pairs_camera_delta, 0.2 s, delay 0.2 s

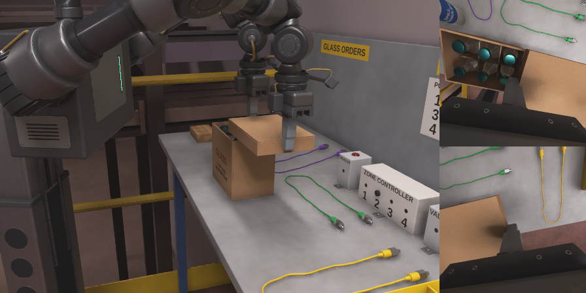R 148 -5 858, 1 95 32, 30 30 -90, 0. L 85 -73 1050, 1 94 33, 31 32 -90, 0. Base. Camera 504, 0 -94 -33

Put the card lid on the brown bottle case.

R: position x=-38 y=-29 z=+81 rotation rx=+0.5 ry=-0.3 rz=+0.1 | L: position x=-37 y=-28 z=+75 rotation rx=-0.2 ry=+0.0 rz=+0.2 grip=+1 | base forward=+0 left=+0 turn_left=+0.0
